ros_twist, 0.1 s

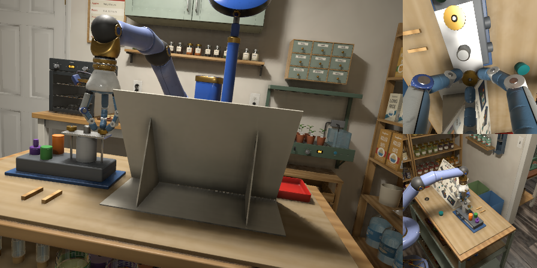R 594 68 165, 0 0 -100, -94 33 0, 27, tips 0 -21 146, 20 11 147, -18 11 146. Base. Camera 1144 658 313, -87 -45 -18, -47 88 11

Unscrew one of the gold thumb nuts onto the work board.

twist: {linear: {x: 0.000, y: 0.006, z: -0.001}, angular: {x: -0.01, y: 0.00, z: -2.21}}
gripper: {position: 0.029}
thumb: {thumb_x: 0.000, thumb_y: 0.000, thumb_z: 0.000}
index: {index_x: 0.000, index_y: 0.000, index_z: 0.000}
middle: {middle_x: 0.000, middle_y: 0.000, middle_z: 0.000}
cmd_vel: {linear: {x: 0.000, y: 0.000}, angular: {z: 0.00}}
